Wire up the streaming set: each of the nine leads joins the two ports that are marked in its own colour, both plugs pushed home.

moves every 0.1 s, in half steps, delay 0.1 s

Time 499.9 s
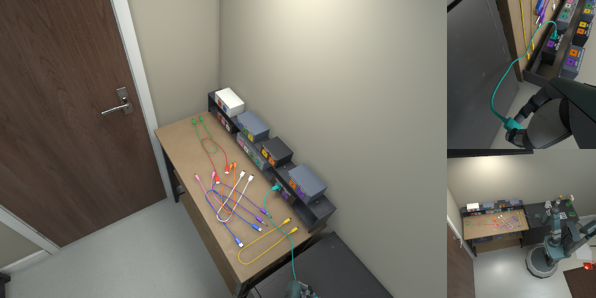C549 R579720285586550493503508600004t516533624i516560626m507545562e522601250

B486500500
B491500500
hold
hold
hold
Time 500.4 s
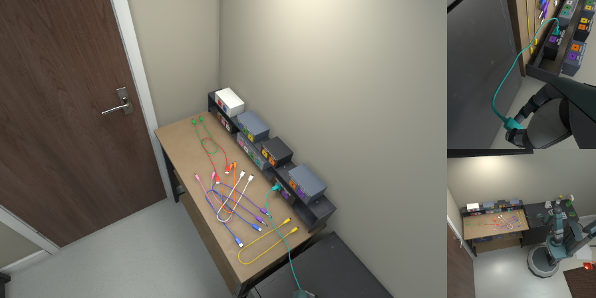C549 R581720282586550493503508600004t516533624i516560626m507545562e524601247

hold
hold
hold
hold
hold
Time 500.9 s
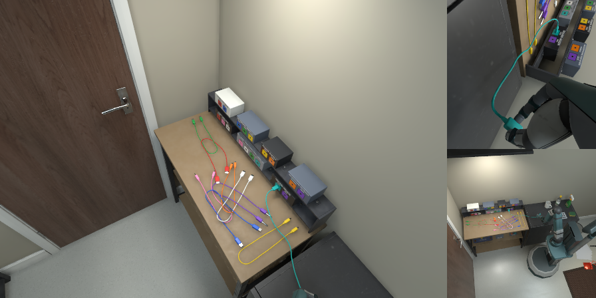C549 R581720282586550493503509600004t516533624i516560626m507545562e524601247

hold
hold
hold
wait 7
R497500500t500510497i501488495
R485496494501500502500
